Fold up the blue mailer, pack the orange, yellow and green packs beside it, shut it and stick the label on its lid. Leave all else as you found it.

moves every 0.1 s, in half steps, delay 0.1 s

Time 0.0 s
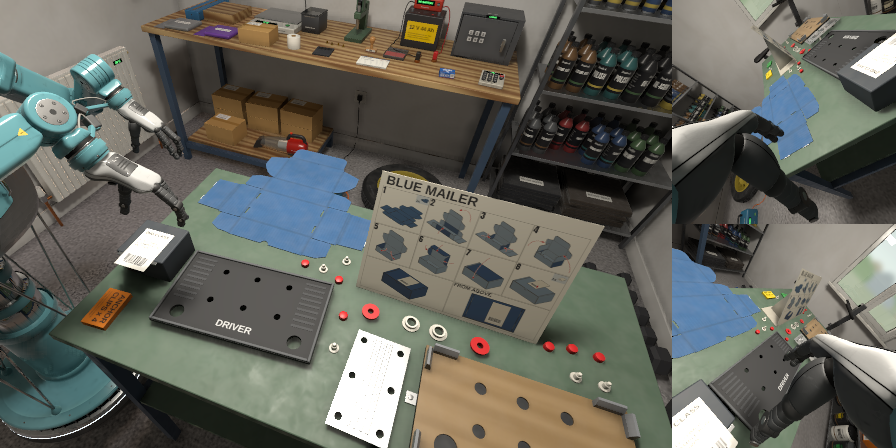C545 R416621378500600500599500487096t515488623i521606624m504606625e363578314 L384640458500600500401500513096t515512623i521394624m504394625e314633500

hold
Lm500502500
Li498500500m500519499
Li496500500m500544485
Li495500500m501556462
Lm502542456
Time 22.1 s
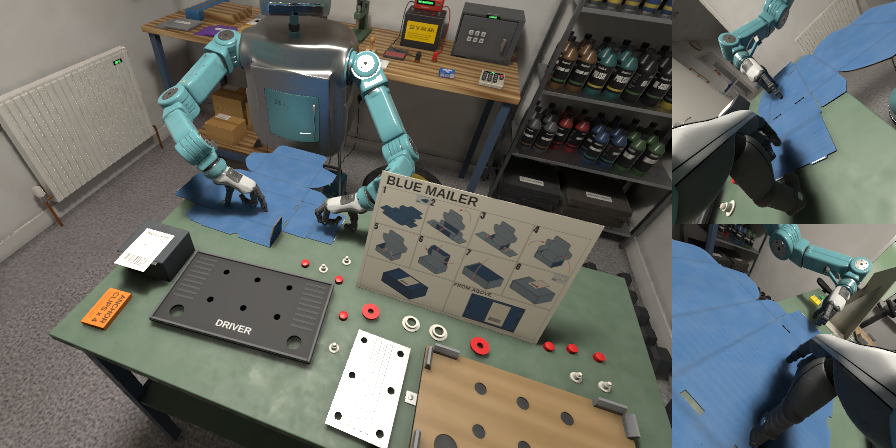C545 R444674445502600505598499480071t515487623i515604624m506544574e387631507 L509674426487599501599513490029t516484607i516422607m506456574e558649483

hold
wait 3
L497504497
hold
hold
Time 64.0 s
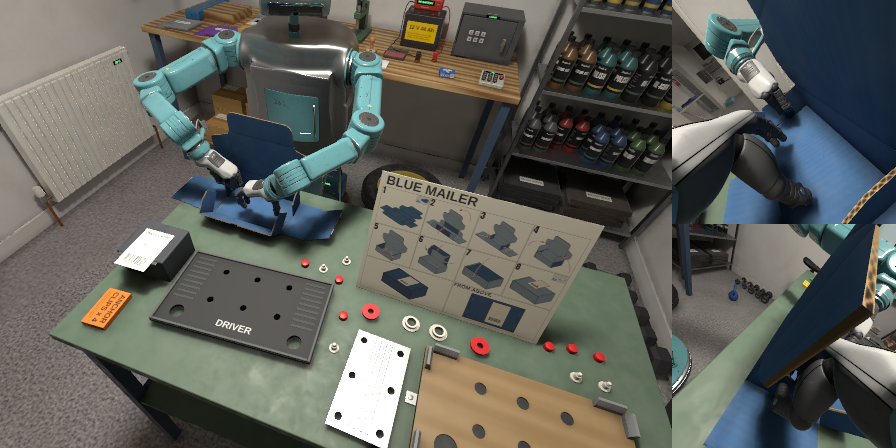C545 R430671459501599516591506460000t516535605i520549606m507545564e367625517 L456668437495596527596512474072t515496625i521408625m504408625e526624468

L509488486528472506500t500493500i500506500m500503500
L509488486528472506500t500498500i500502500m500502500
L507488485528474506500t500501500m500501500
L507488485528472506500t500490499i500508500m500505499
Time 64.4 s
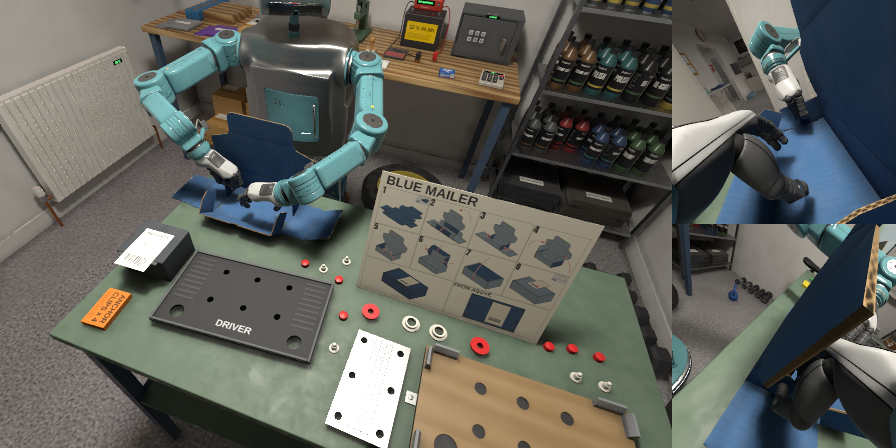C545 R430671459501599516591506460000t516535605i520549606m507545564e367625517 L458664436483589543598520497061t516490625i521414625m504414625e529625469

L509488486528472506500t500499500i500502500m500502500
L508488488528472506500t500494500i500505500m500503500
L508488488528472506500t500503500i500499500
L509488486528472506500m500501500
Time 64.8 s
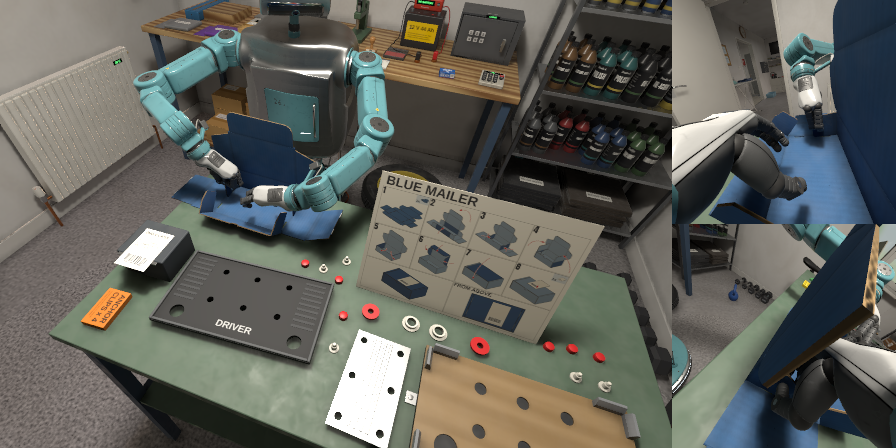C545 R430671459501599516591506460000t516535605i520549606m507545564e367625517 L459660434469577555595522522053t515486625i521419625m504417625e535628469

L512494484528472506500
L513496482527472508500
L513500482527474508500
L513498482528474506500
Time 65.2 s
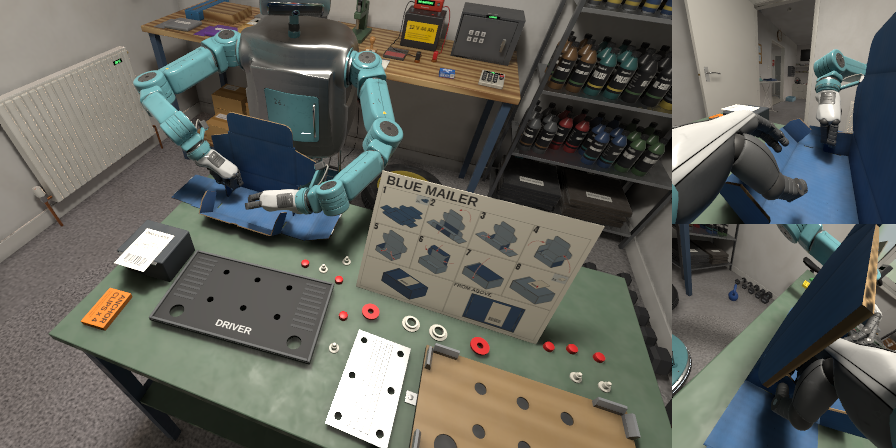C545 R430671459501599516591506460000t516535605i520549606m507545564e367625517 L461657431453563562587521545055t515488624i521418625m504418625e542631471

L515500483528472506500
L515500483528472506500
L515500483528472506500
L513498482528472506500
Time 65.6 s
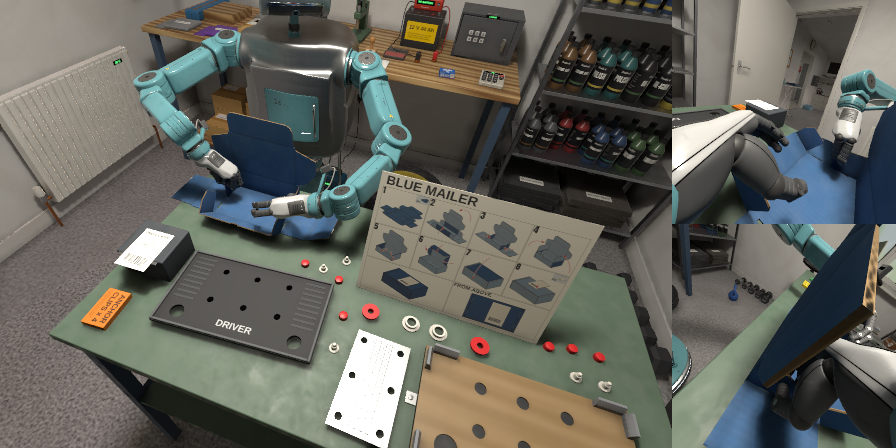C545 R430671459501599516591506460000t516535605i520549606m507545564e367625517 L463656428438548562575513565055t515488624i521418625m504418625e549635474

L515498483528472506500
L514500484528472506500
L512500484527472508500e533522520
L512500484527472508500e530520520
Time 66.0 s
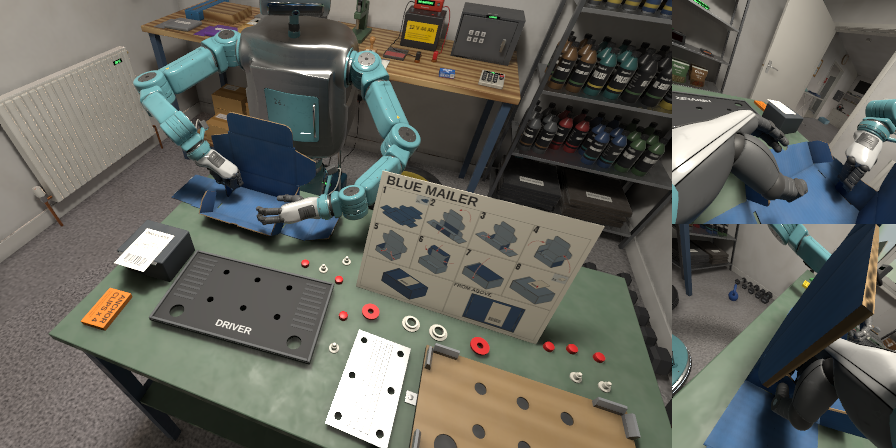C545 R430671459501599516591506460000t516535605i520549606m507545564e367625517 L466655425424533556559501580055t515488624i521418625m504418625e557638477

L514500484528472506500e531510519
L513498486528472506500e533500515
L513498486528472506500
L511502485526474505500
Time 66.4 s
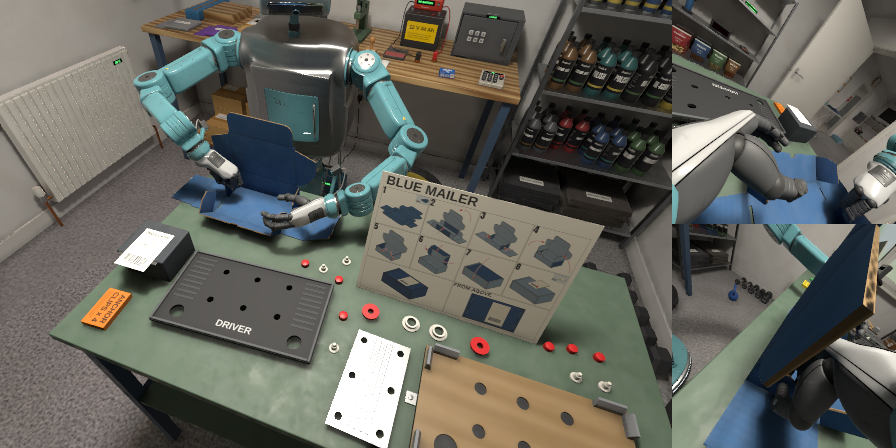C545 R430671459501599516591506460000t516535605i520549606m507545564e367625517 L468653422412518544542487590055t515488624i521418625m504418625e564638481

L508510488518484504500
L503518495508492502500
L500514496
L499508497
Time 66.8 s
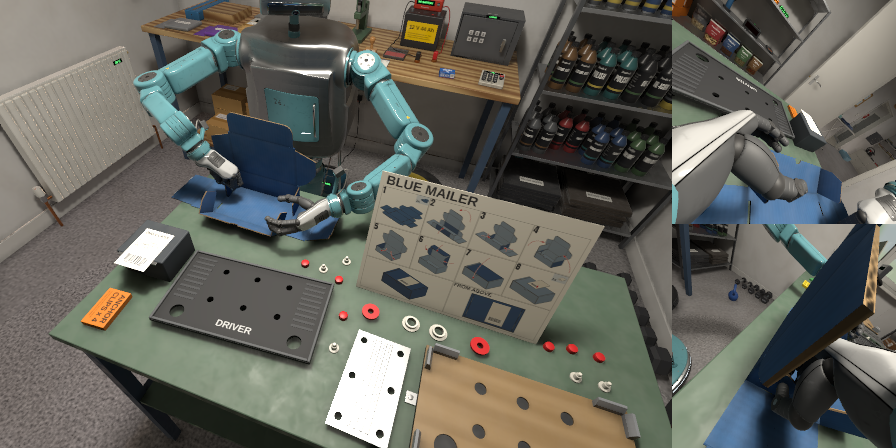C545 R430671459501599516591506460000t516535605i520549606m507545564e367625517 L469655420407511536533478592055t515488624i521418625m504418625e566639482

hold
hold
L501512507500502500500
L503518517497502501500e507522514
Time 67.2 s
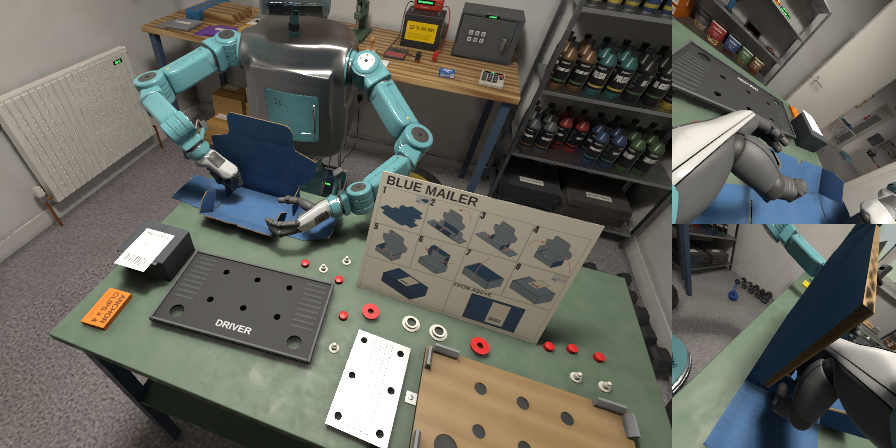C545 R430671459501599516591506460000t516535605i520549606m507545564e367625517 L469655420407511536533478592055t515488624i521418625m504418625e566640483

L508512526e517522521
L511502529495500502500e526510521
L513500534492502503500
L513504534492502503500m498504500
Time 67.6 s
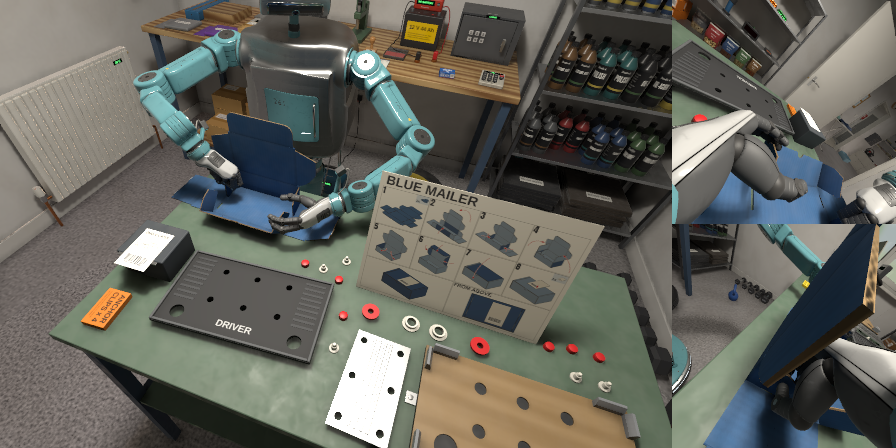C545 R430671459501599516591506460000t516535605i520549606m507545564e367625517 L471656426407512535533483593057t515488624i521418625m506415625e571643487

L512508536492500503500
L512514536489500504500m498505500
L513520534487502505500m497505500
L512524532486502507500m497505500
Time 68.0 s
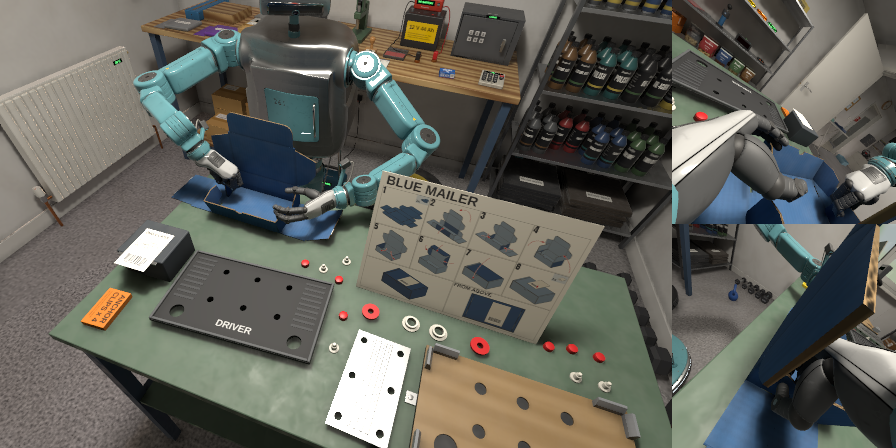C545 R430671459501599516591506460000t516535605i520549606m507545564e367625517 L474656433407512534534493594056t515488624i521418625m506416625e575646493

L509524524489500506500m497505499
L505524513492500503500e497532525
L502524505495500502500m496503499
L500524504497500501500m496502500
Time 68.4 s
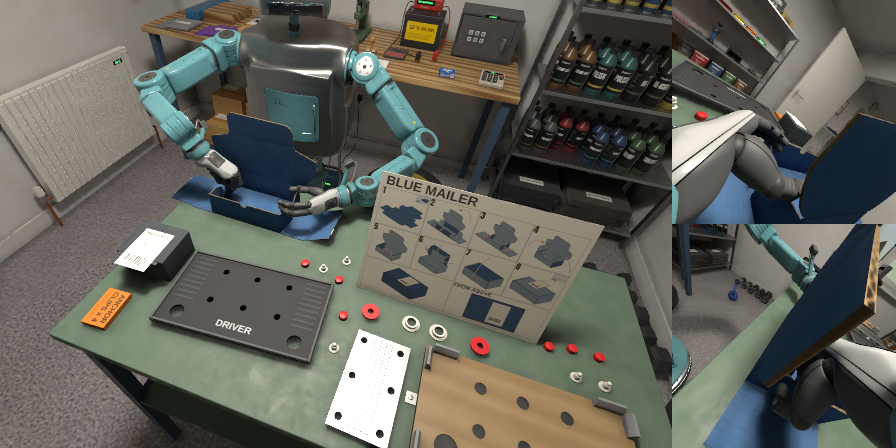C545 R430671459501599516591506460000t516535605i520549606m507545564e367625517 L475658437406512533534505594055t515488624i521418625m506419625e575653499

L501524503500502500500
L499524502503502499500
Lt499501500m495503500
hold
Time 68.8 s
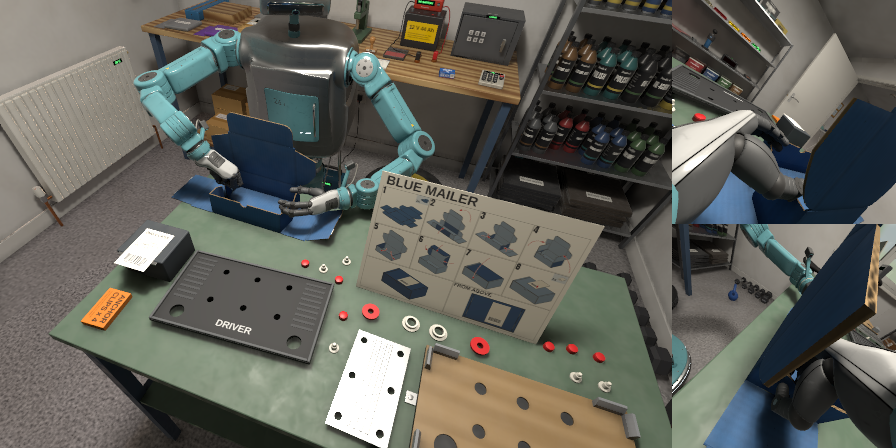C545 R430671459501599516591506460000t516535605i520549606m507545564e367625517 L475658438406512533534510594055t517488624i521418625m506417625e574655500

Lt498501500
Lt497501500m494504500
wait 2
R495518497t502508496i501493496m500500499 L500522500t497502500m494505499
R495514496t500499500i500499500m500500499 Lt497502500
R495510496i500501500m500500501
R495504496501498503500t499498500i499501500m500500501 Lt497501500
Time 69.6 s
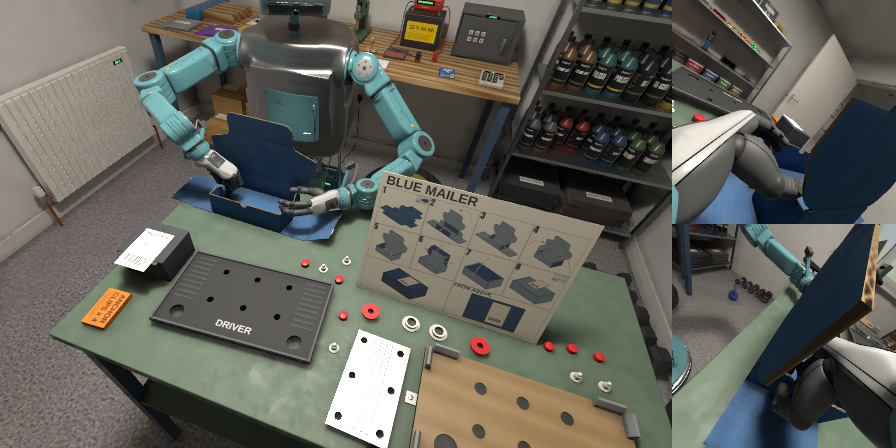C545 R429671459500599517591507459000t516534605i520550607m507545563e367625517 L475658438406512533534510593056t516489625i521418625m505418625e574655500

R497496497t500497500i500502500 Lt496501500m494504500
R499488497t500497500i500503500
R499466497t500492502i498513501m500500502
R496448498499500497500t500488501i498518501m500499506 Lt496499499
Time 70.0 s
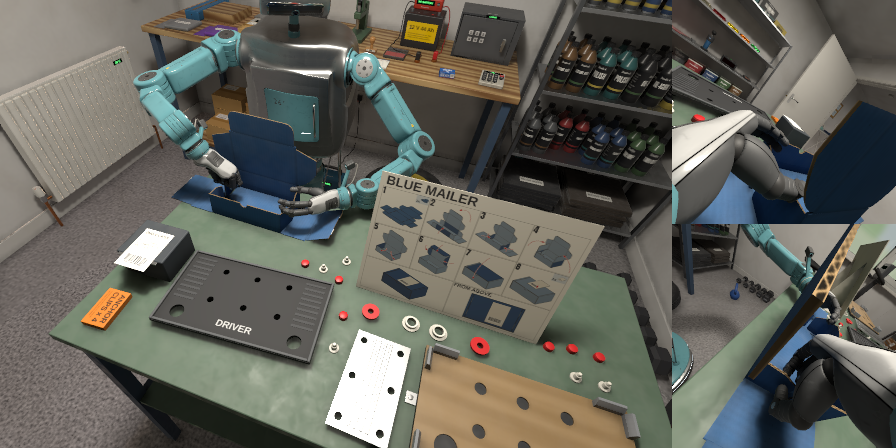C545 R429667459499599517592507460005t516530606i519555607m507545565e367623517 L475658438406512533534510593058t516490625i521418625m504417625e574655500

R481450502492504490500t499486502i497519500m500498508 Lt499498500i500502500m498503500
R464466506484510482500t499491501i498513500m500499507e449500549 Lt500493500i500505500m500503500
R454476510478514477500t500497500e438510568 Lt500491499m500504499
R450480512477516474500t501501499e438516577 Lt498493499m498503499
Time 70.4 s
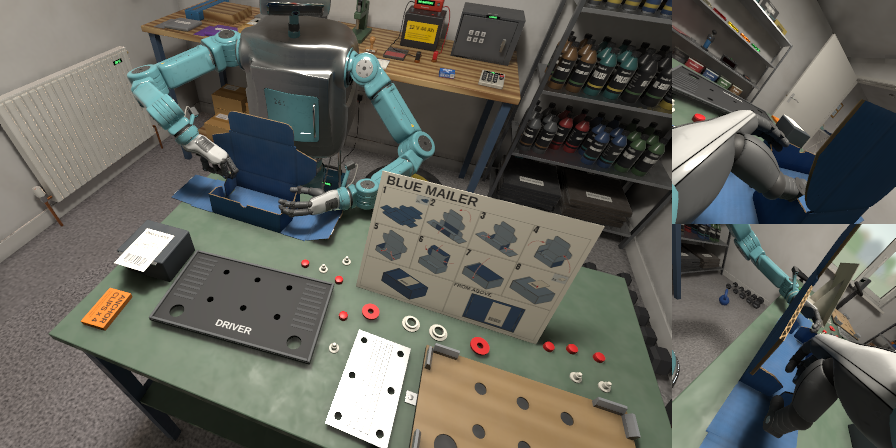C545 R423659460511599506589492455026t515517608i516574607m507543573e358622525 L476659438406512533534510593051t518486625i521422625m507417625e574655500

R448482512475516473500t501502499m500500501 Lt498497500i500499500
R448484512475514473500 L498518499505500498500t497501500m497502500
R448488512475514473500 Lt497502500i500497500
R449496510476514471500 Lt497502500m497502500
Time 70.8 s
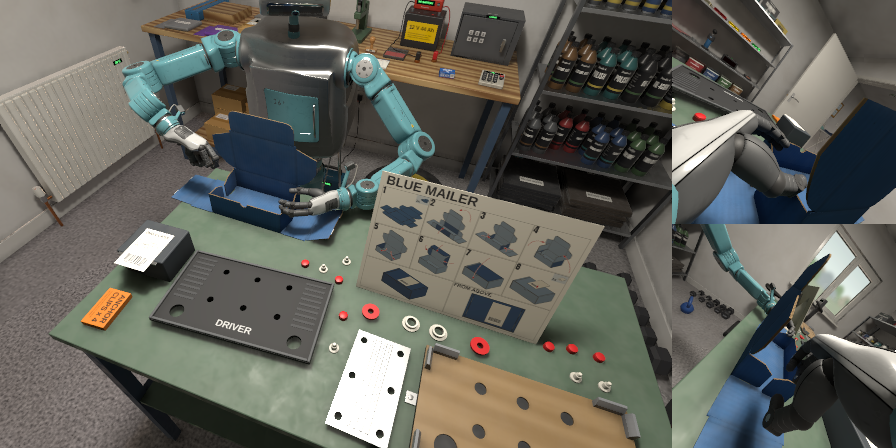C545 R413654462530594485579466449025t516519607i516575607m507543574e348627542 L476659438406512533534510594050t518484624i521421625m508417625e574655500

R451508511476514471500 Lt497503500i500498500m497501500
R451520511477514474500
R451524511477516474500 L499518502
R451526511475516473500 Li500499500
